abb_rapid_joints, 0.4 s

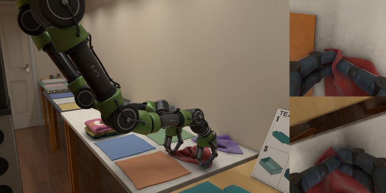R joints -4 21 63 -15 -47 -156, 659 -200 15, 0 0 -100, -97 22 0, 0, tips 0 -5 139, 12 8 143, -12 7 143. L joints -28 24 59 -25 -50 -140, 617 -20 17, 0 0 -100, 100 4 0, 1, tips 0 7 140, 12 -11 144, -12 -11 144. Torso joints 703. Base. Camera -56 -921 538, 48 85 -21, 87 -50 -3
T_ROB_R: MoveAbsJ [-4.2,21.3,63.3,-15.4,-46.5,-156.2], vmax, fine, tool0;
T_ROB_R: g_MoveTo 0.0;
T_ROB_R: Set_thumb [0.0,-5.3,139.5];
T_ROB_R: Set_index [11.5,8.1,143.0];
T_ROB_R: Set_middle [-11.5,7.2,142.8];
T_ROB_L: MoveAbsJ [-27.6,24.1,59.2,-24.7,-49.9,-139.8], vmax, fine, tool0;
T_ROB_L: g_MoveTo 1.1;
T_ROB_L: Set_thumb [0.0,6.8,140.1];
T_ROB_L: Set_index [11.5,-11.2,144.1];
T_ROB_L: Set_middle [-11.5,-11.4,143.9];
Set_torso [703.2];
Set_base [0.0,0.0,0.0];

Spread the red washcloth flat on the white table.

T_ROB_R: MoveAbsJ [-4.0,22.4,61.3,-15.4,-45.8,-156.2], vmax, fine, tool0;
T_ROB_R: g_MoveTo 14.1;
T_ROB_R: Set_thumb [0.0,-15.9,145.2];
T_ROB_R: Set_index [11.5,14.3,146.0];
T_ROB_R: Set_middle [-11.5,14.6,146.9];
T_ROB_L: MoveAbsJ [-27.9,23.3,60.2,-24.7,-50.3,-139.8], vmax, fine, tool0;
T_ROB_L: g_MoveTo 0.0;
T_ROB_L: Set_thumb [0.0,3.8,140.2];
T_ROB_L: Set_index [11.5,-5.6,143.3];
T_ROB_L: Set_middle [-11.5,-6.3,143.2];
